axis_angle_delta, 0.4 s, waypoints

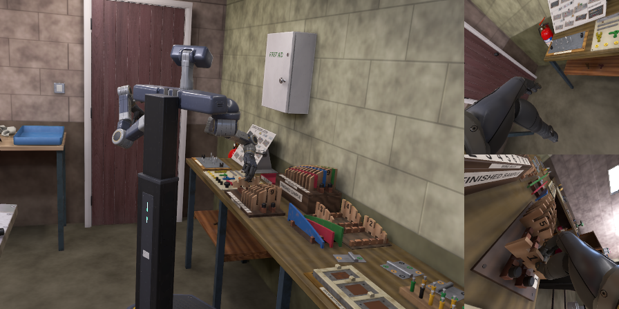R 425 -88 89, -38 6 -92, -49 -86 14, 1, tips 14 39 123, 24 54 126, 6 55 125, -10 43 56, -22 42 51. L 221 611 288, -1 0 -100, -97 -26 1, 96, tips 15 12 123, 21 -106 124, 4 -106 125, -13 -107 122, -28 -104 102. Base. Camera -1326 -1453 710, 74 63 -22, 66 -75 7

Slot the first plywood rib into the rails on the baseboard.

right position: 0.0 -0.1 -0.2; rotation: 0.54 0.47 0.70 1.0; gripper: 0.0; thumb: 0.3 1.3 -0.4; index: -0.2 -0.8 -0.3; middle: -0.1 -0.6 -0.3; ring: 0.0 -0.1 0.0; little: 0.1 -0.1 0.0
left position: 0.0 0.0 0.0
base: 0.0 0.0 0.0
